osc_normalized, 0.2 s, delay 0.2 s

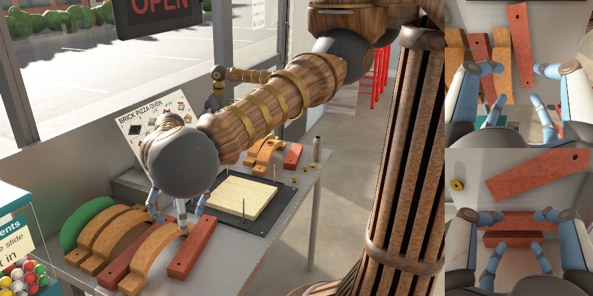R 818 -388 105, 9 1 -100, 70 71 7, 92, tips 0 -55 179, 56 0 179, 0 56 179, -56 0 179. L 482 368 156, 0 0 -100, -70 -71 0, 91, tips 0 55 178, 55 0 179, 0 -55 178, -55 0 179. Base. Camera -87 1032 787, 47 -77 -43, -86 -51 -4

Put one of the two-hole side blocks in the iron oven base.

[0.009, 0.000, -0.033, 0.000, 0.000, 0.000, 0.06, 0.000, 0.000, 0.000, 0.000, 0.000, 0.000, 0.000, 0.000, 0.000, 0.000, 0.000, 0.000, -0.003, -0.001, 0.002, 0.000, 0.000, 0.000, 0.07, 0.000, 0.000, 0.000, 0.000, 0.000, 0.000, 0.000, 0.000, 0.000, 0.000, 0.000, 0.000, 0.000, 0.000, 0.000]
